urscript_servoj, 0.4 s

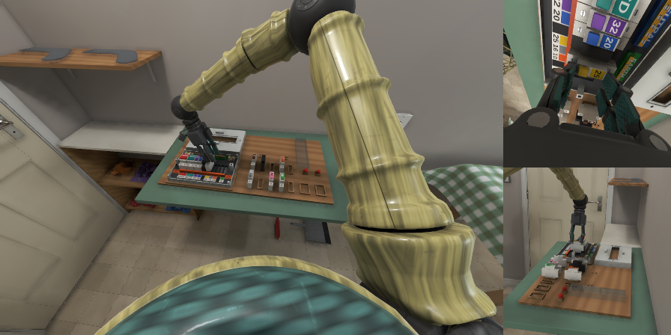R joints 124 4 45 91 -51 -71 -9, 727 43 118, -10 -27 -96, 94 -35 0, 44. Torso joints 598. Base. Head -12 46. Camera 129 -17 627, 68 -14 -72, -21 -98 0
servoj([2.1647, 0.0660, 0.7789, 1.5880, -0.8934, -1.2425, -0.1554])
rq_move(155)
set_torso([0.598])
set_base([0.000, 0.000, 0.0000])
set_head([-0.2089, 0.8023])

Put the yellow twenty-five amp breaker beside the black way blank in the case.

servoj([2.1613, 0.0657, 0.7819, 1.5839, -0.8952, -1.2369, -0.1638])
rq_move(177)
set_base([0.000, 0.000, -0.0002])
